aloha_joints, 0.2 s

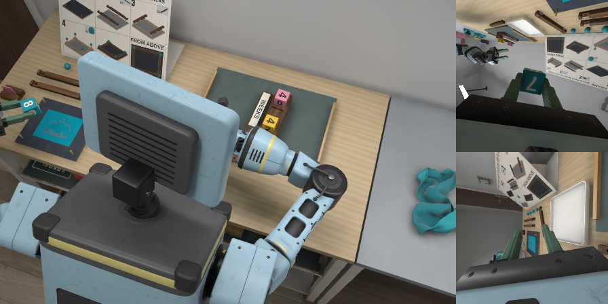R joints 108 25 -83 112 37 -35 -70, 528 111 184, 45 83 -34, 23 -47 -85, 42. L joints 133 124 -97 111 -25 59 -75, 354 501 231, 70 -67 -26, 69 72 0, 39. Torso joints 346. Base. Camera -127 -293 1295, 44 17 -88, 32 -95 -2
[2.319, 2.166, -1.693, 1.944, -0.445, 1.032, -1.313, 0.35, 1.890, 0.431, -1.448, 1.949, 0.654, -0.610, -1.220, 0.38, 0.346, 0.000, 0.000, 0.000]

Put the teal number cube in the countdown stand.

[2.310, 2.145, -1.688, 1.964, -0.456, 1.018, -1.312, 0.00, 1.985, 0.456, -1.494, 1.940, 0.797, -0.597, -1.281, 0.56, 0.346, 0.000, 0.000, 0.000]
